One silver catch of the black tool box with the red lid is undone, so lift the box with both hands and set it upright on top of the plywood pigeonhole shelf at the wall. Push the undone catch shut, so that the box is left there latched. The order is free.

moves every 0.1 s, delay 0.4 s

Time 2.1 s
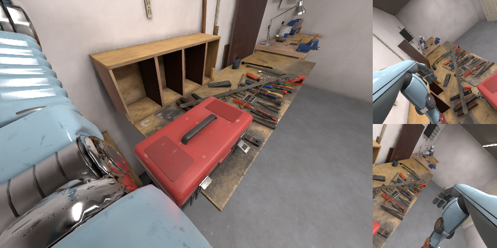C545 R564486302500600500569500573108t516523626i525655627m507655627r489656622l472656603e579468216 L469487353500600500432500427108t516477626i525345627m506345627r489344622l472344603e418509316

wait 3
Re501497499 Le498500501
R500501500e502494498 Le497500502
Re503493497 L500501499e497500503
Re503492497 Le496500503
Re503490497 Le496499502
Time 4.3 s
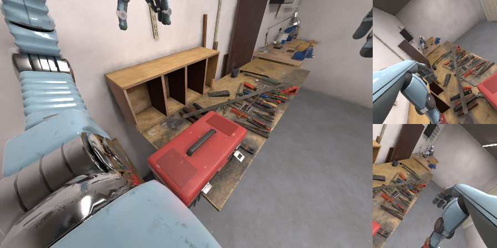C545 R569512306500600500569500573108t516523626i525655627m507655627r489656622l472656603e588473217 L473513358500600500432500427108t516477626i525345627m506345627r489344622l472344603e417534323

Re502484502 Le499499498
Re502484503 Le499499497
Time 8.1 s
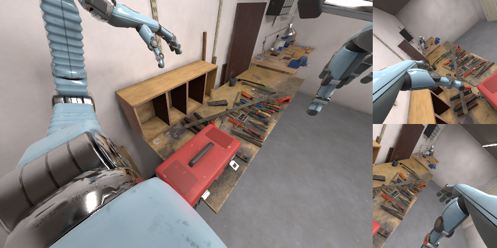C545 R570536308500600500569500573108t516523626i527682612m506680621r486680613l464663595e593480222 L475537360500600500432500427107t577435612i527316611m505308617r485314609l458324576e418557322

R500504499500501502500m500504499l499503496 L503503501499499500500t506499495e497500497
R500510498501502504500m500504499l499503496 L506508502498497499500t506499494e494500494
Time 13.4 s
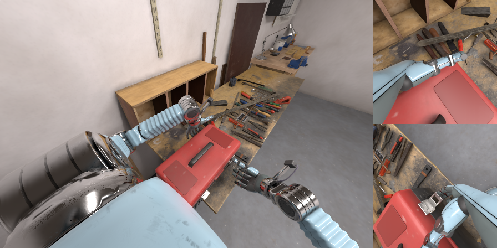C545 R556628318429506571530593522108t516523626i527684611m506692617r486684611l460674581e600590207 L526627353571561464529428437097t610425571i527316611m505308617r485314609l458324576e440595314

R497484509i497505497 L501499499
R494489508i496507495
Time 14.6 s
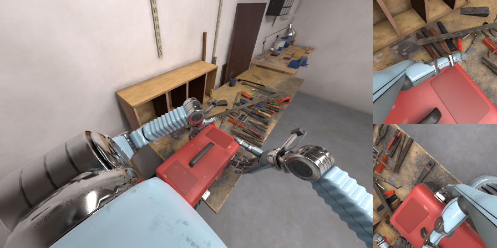C545 R553613327430511570522597507108t516523626i527689606m506695615r486684611l460674581e603580224 L529627350570563466531430436103t610425571i528310606m506302613r485310606l458324576e443596315

Ri490492507m498488509 Li500511510r499512510
R493498503i490492507 L506499494i500511510
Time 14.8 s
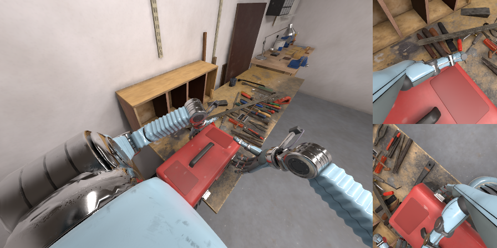C545 R553613327430513571524597505108t516523626i532687608m507695615r486684611l460674581e603580224 L529627350569564467532431435102t610425571i528311606m506303614r485311607l458324576e444596315

R495499498i490493507m502488509 L502499497m500512509
R499500494i490494506m506488509 L498499501i501510508m501511508r500510508
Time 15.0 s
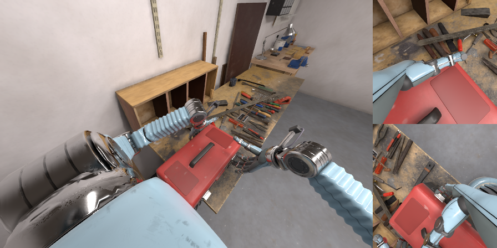C545 R553613327431514571525597505108t516523626i534684610m506695615r486684611l460674581e603580225 L529627350569564467532431435101t610425571i527311607m506304615r485312608l458324576e444596315

R502501492m509489507 L494499505i501507506r501507505
R503502489505498505500i491497503m510492505 L492499505i501504502m502505502r502502500
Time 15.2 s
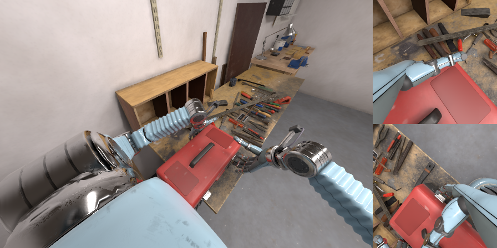C545 R554613327431514571525597505108t516523626i530683611m503694616r486684611l460674581e604580224 L529627350569564467533431435100t610425571i527312608m505306616r484313609l458324576e443596314

R502502486506499502500i493501498m510496502 L491499502i501498497m502497497r502494494
R500505484508499497500i496505494m507500499 L489500499i500495495m501491492r501492493
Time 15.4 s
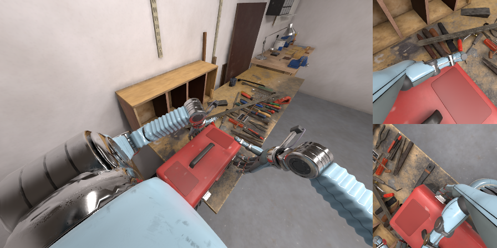C545 R555613326430513570525597507108t516523626i528682613m502692618r486684611l460674581e604580222 L528627351569563466531430435096t610425571i527316612m505310619r484317612l458324576e442595314

R497509483512499493500i503505494m500504497 L488501496i499494495m499492494r499494496
R493512482514499491500i504505495m497504497 L488501493m499496498
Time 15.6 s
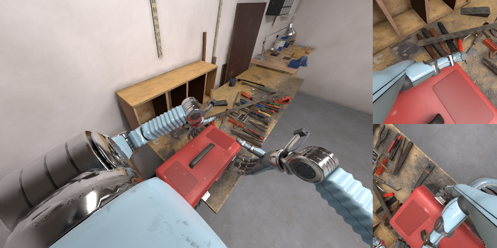C545 R556614324429510570523597509108t516523626i525679616m506689620r486684611l460674581e604581218 L527627352570562464530429436091t610425571i528321616m506315623r485322616l458324576e440595314

R490514482514499490500i504503498m495502499e480528466 L487502491m499499500
R489516484514499490500e474530466 L486502490
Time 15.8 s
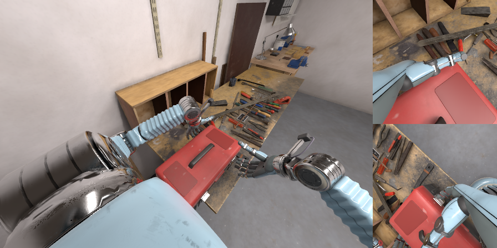C545 R556614321429507570523596514108t516523626i521678616m510688620r486684611l460674581e605583213 L525627353571561464529428437092t610425571i528320614m507313620r486318612l458324576e438595313

R489517486514499490500 L485502488
R489519486514499490500 L486502487
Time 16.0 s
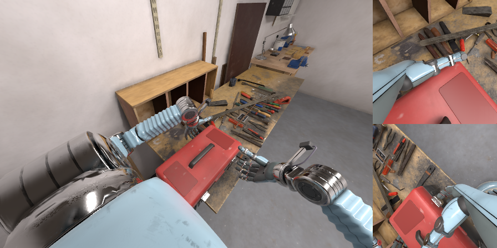C545 R556616317429505570529593523108t516523626i523681612m511691617r486684611l460674581e602587206 L522627351571560464529428437097t610425571i527316611m507308616r485314609l458324576e435595311

R489520486514499489500 L487502486
R489521487513499489500 L487502486
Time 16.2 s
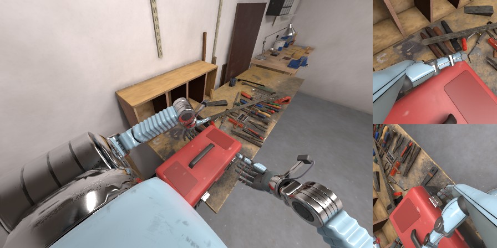C545 R553620314428503569536587533108t516523626i526683611m507692617r486684611l460674581e597594198 L519628350571560464529428437097t610425571i527315610m506307616r485314609l458324576e432595309

R488522488513499489500 L487502486
R488522490514499489500 L488502486e486496489
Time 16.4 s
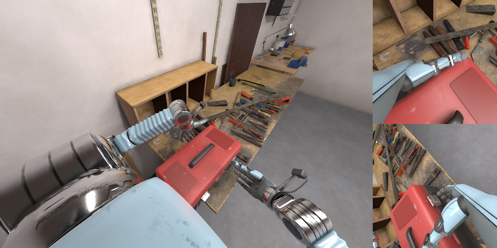C545 R551623311427501569542580543108t516523626i526683611m506692617r486684611l460674581e591599191 L516628347571560464529428437097t610425571i527315610m506307616r485314609l458324576e429594306

R489522492513499489500 L490502486
R489521494512499490500 L492501487
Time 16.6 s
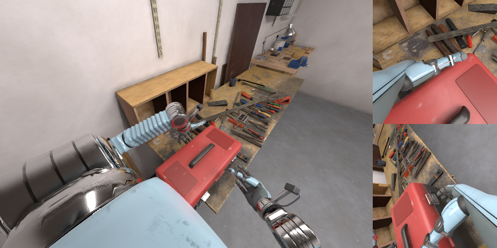C545 R548628308427500568548570552108t516523626i526683611m506692617r486684611l460674581e584603184 L513629344571560464529428437097t610425571i527315610m506307616r485314609l458324576e426594303

R489518497511499491500 L494501489
R487513503507500494500 L497501490
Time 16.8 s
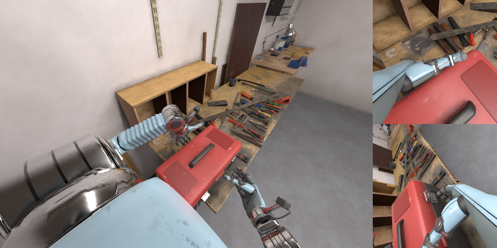C545 R546633305426499567553560560108t516523626i526683611m506692617r486684611l460674581e575607178 L511629340571560464529428437097t610425571i527315610m506307616r485314609l458324576e423594300

R485508510 L499501490
R487503512 L504501490
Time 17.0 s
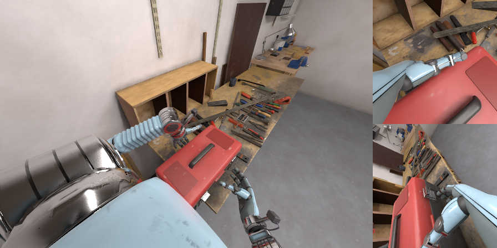C545 R543637304425498566557549566108t516523626i526683611m506692617r486684611l460674581e566610175 L509630337571561464529428437097t610425571i527315610m506307616r485314609l458324576e420593298

R490501509 L508502489
R491499507 L510501489
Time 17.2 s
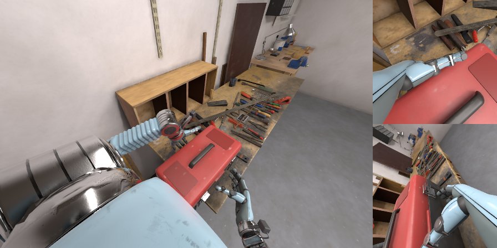C545 R541641303424498565559540570108t516523626i526683611m506692617r486684611l460674581e558613175 L507630335571561464529428437097t610425571i527315610m506307616r485314609l458324576e419593296

R491498508m498499501 L510501490i500502502m499501501
R490496509 L510501490i499506506m499506505r500504503
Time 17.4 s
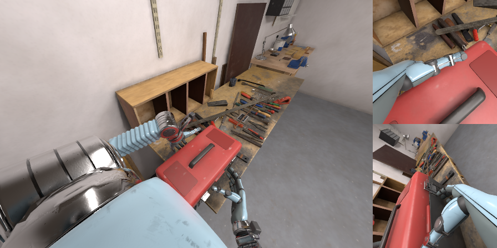C545 R537642306424498565559538571108t516523626i526683611m506692616r486684611l460674581e555614177 L508630333571561464529428437097t610425571i527315610m506307616r485314609l458324576e419594296

R490494508m496499502 L510499490i500509509m498511509r500508507l499500500
R490487508m497498503e502501506 L510493490i500511510m498512510r500511510l497501502
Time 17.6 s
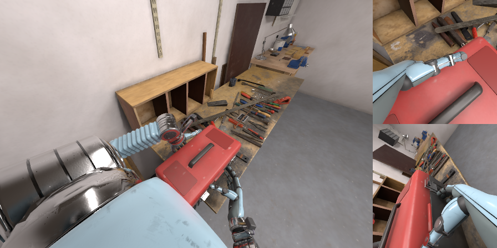C545 R536643307424498565560539570108t516522626i526683611m507693616r486684611l460674581e554615178 L509630331571561465530429436100t610425571i527313608m506305615r485313608l458324576e420595296

R490479507m497497504e505500506 L510485490r500511510l496502504
R490474507m503499501e504501506 L510480489i501511510m499512510l496503505
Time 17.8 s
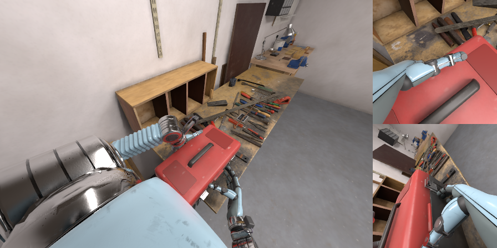C545 R536643307424499566560539570108t516521626i526683611m506693616r486684611l460674581e555615178 L510630330570563466531430435103t610425571i527310605m506302612r485310605l458324576e422596296

R489472507i503499500m508498501 L510479489i502511510m500512510r501512510l497503505
R489477508i504500500m510496502 L510484489m500512510l499502503
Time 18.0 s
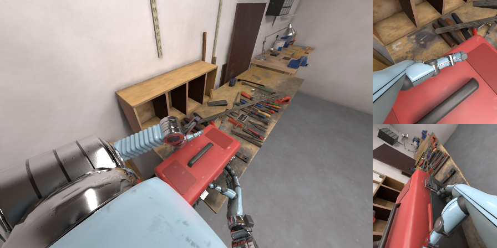C545 R536642307424499565560539570108t515521625i526683611m504693616r486684611l460674581e556615178 L510630330569564466532431435103t610425571i527310605m506302612r484310605l457324575e422596297

Ri504500500m510495503 L510492490i503511510m501512510r502512510l501499499
Rm509493505 Li503511510m501513510l504497494
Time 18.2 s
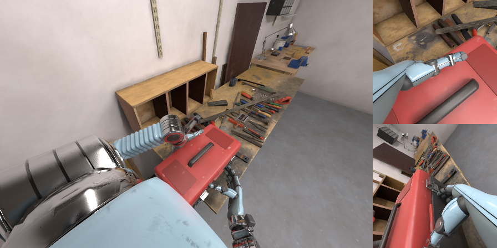C545 R536639307424500565560540570108t513521625i525683612m501694616r486684611l460674581e559614177 L510627330569564466532431435102t610425571i527311606m505303613r484310606l454324577e423595298

Ri499501500m507492507 Ll506497494
Ri496501500m505493507 Li501511510m499513510r500512510l506497494
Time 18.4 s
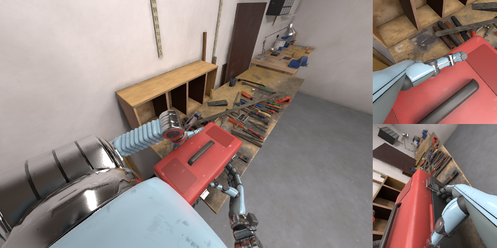C545 R536635307424500565560540570108t513520625i527683612m504694615r486684611l460674581e561613178 L510623330569564466532431435101t610425571i527311606m505304613r484311606l453326579e424594301

R489488508 L511495490i499511510m497513510e504500504
R489483510i498500500m497499502 L512491492i498511510m496513510r498512510l499497495e504495511
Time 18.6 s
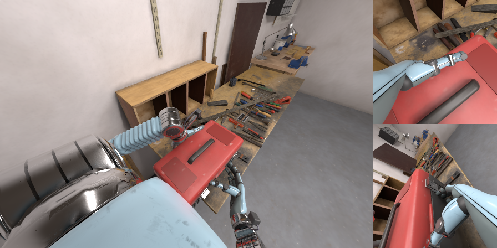C545 R536634307424500565559540570108t513520625i530682612m507694614r486684611l460674581e561613178 L510622330569564466532431435101t610425571i528311607m506304614r485311607l453325577e424594300

R491475513m495498502 L514483494i498511510m495513510r498512510l494498495e505487521
R493468516m494496503 L515475497i498511510r498512510l492499496e505477530
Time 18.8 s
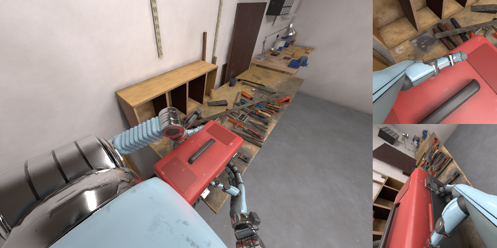C545 R536634307424500565560540570108t513520625i530683612m508693615r486684611l460674581e561613178 L510622330569564466532431435101t610425571i529312607m507305614r486312607l458324576e424594301

R495459519i502499500m498495505 L516465500i500511510m498513510r500512510l492500497e504465537
R496451522i504499499m501494506 L517456503i502511510m500513510r502512510l493500498e504454539
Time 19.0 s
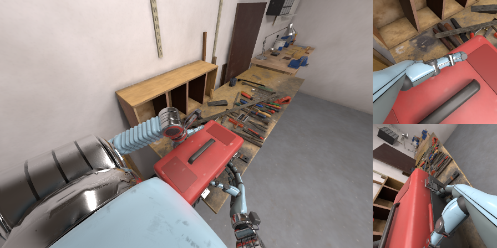C545 R536633307424500565560540569108t513520625i526683612m508693616r486684611l460674581e562613178 L510621330569564467532431435100t610425571i528312607m506305614r485312607l460322574e424593303

R495445525i507500499m505493507 L516450506i504511510m503513510r505512510l496499496e506452535
R493442526i507501498m510492507 L515448508i506512510m505513510r506512510l501498495e507453529
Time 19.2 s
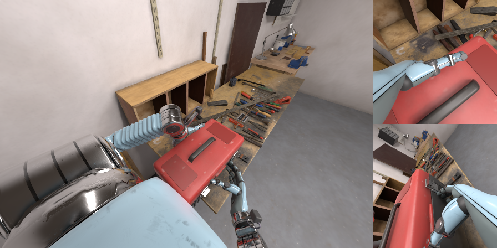C545 R537628309424500565560540569108t513520625i525683612m503694615r486684611l460674581e565612180 L511617332569564467533431435101t610425571i526312607m504304614r483312607l456321570e424587310

R490442526 L513447509i507512510m505513510r507512509l507497496e506457522
R488441527 L511446510l510499501e505457516
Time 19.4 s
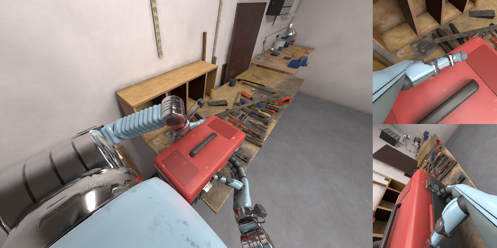C545 R538621311424500565560540570108t513519625i525682612m502693616r486684611l460674581e570611184 L512609334569565467533431435101t610425571i525312607m503304614r482312607l451321570e424576318

R486441528 L508446511i502511510m500513510r501512510l509502507e502459510
R484442529e506489560 L507447512496502495500i497511510m495512510r496512510l506504509e500458506
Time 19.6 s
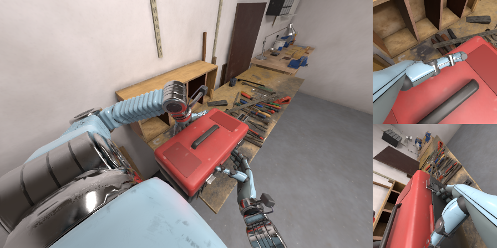C545 R540610315424500565560540569108t513519625i529681612m503693616r486684611l460674581e575610191 L514599338569565467533431435101t610425571i527311607m506304614r485312607l448320567e425565325

R482443530503498500500 L504448513i493511510m491513510r493512510l501505511e501466504
R479445531 L502449514i491511510m490513510r492512510l496506510
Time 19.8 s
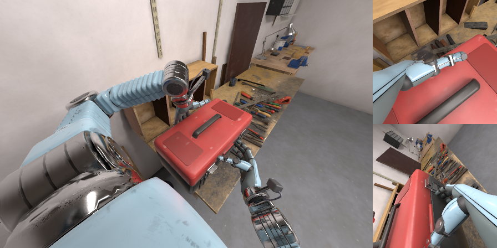C545 R540599320425500566560540569108t513520625i532681612m507693616r486684611l460674581e578609200 L514588342569565467534432435101t610425571i531312607m510304614r488311607l453319564e426555329

R476447533502498500500 L498451516497501495500i492511510m491513510r492512510l496506510e498467497
R472451535 L494454518i497511510m495513510r497512510l495503505e496465494
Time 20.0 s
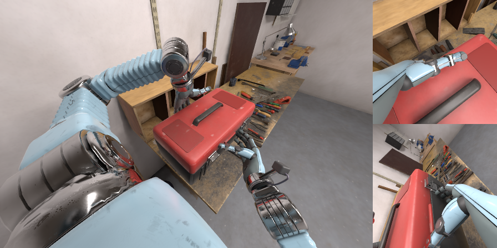C545 R540588325425500566560540569108t513519625i532681612m508693616r486684611l460674581e581606211 L513577347569565467534431435101t610425571i532312607m510304614r489311607l459320569e425545330

R467455538503499500500 L489457520497500495500i502511510m501513510r502512510l495502501e496469492
R462460540503499500500 L485461523i508511511m507512510r509511509l495499496e498478494
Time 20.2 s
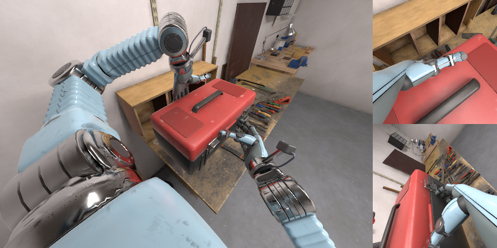C545 R538577330424500565560540570108t513519625i532681612m508693617r486684611l460674581e583602223 L512566352569565467534431436101t610425571i526311606m505304614r483312607l459323575e426538330

R457466542502498499500 L481468524497499495500i508511511m510513510r510511509l498498495
R452471543501498499500e473467552 L477473525497497495500i508512511m510513510r510512509l503497495
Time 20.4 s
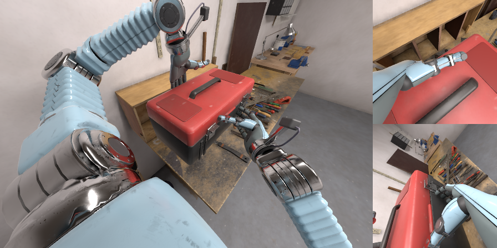C545 R536567336423499564558540571108t513519625i532681612m508693617r486684611l460674581e582597234 L509557358569565467534431436101t610425571i521311606m500304614r478312608l456326580e424530328

R448477542501498500500i491501501m496499500e481459547 L474480525498497495500i508512511m509513510r510512509l507496494
R446482540501497500500i490498504m492499500e485452543 L472484524499498495500m506513510r507512509l508496494
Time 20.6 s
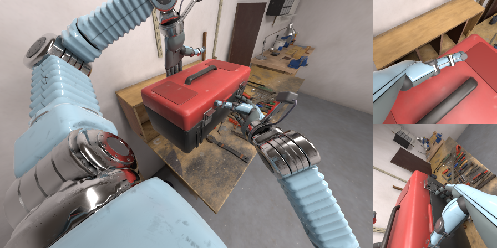C545 R531559344422498563557540572108t513519625i532681612m508693617r486684611l460674581e579592245 L504548365569564467534431436101t610425571i522311606m501304614r480313608l452326580e423524327

R445487539501497501500i490497504m490497501e483449540 L471488524499498495500i502511510m501513510r503512510l505497494
R445491539501497501500i497500501m494495505e477448537 L470491524499498495500i497511510m495512510r496512510l499498495
